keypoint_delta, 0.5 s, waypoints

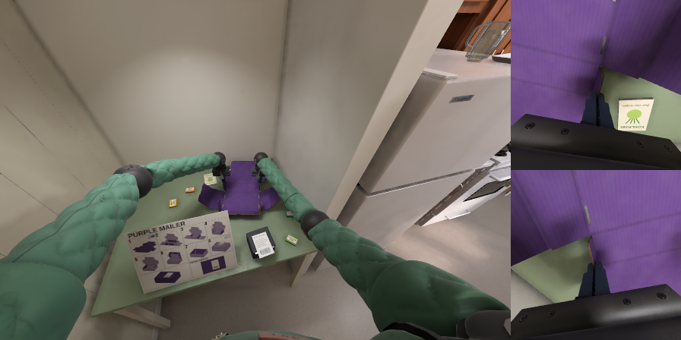R 32 839 823, -2 99 11, -100 -2 1, 2. L -215 839 825, 3 99 12, -100 3 1, 2. Base. Head -5 41. Camera 913, 0 67 74, 100 0 0

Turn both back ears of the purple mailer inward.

R494504428500473586509474585 L502506430499473583490474583 B500500500
